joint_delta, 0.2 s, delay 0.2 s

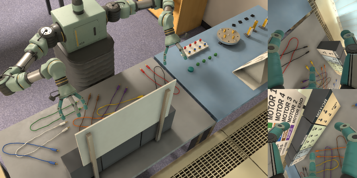R joints 83 61 -59 125 95 -110 -85, 548 -311 1147, 73 -3 -68, -68 4 -73, 120, tips 0 -68 147, 58 34 147, -58 34 147. L joints 83 82 -70 127 87 -76 -115, 509 380 1099, 73 -9 -67, 67 -7 74, 142, tips 0 82 147, 71 -41 147, -71 -41 147. Torso joints 379. Base. Camera 1300 -538 2317, -49 37 -79, 57 82 3

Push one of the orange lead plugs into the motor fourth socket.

R394436521498445604342471t500511500i484491500m516491500 L498501499501497502500500 T501 B500500500
